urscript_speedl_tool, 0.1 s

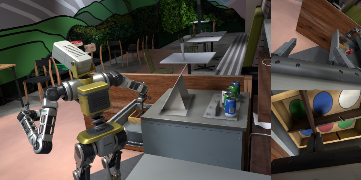R -29 866 2110, -15 99 8, -43 0 -90, 4. L -716 629 1604, 26 33 91, 95 -25 -19, 110. Base. Camera 950, -3 31 95, 100 10 0

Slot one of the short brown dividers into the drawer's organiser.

speedl(in_tool([0.011, 0.001, 0.070, 0.00, 0.00, 0.00]), a=5) # right
rq_move(255) # right
speedl(in_tool([0.000, 0.000, 0.000, 0.00, 0.00, 0.00]), a=5) # left
rq_move(0) # left
set_base([0.000, 0.000, 0.00])
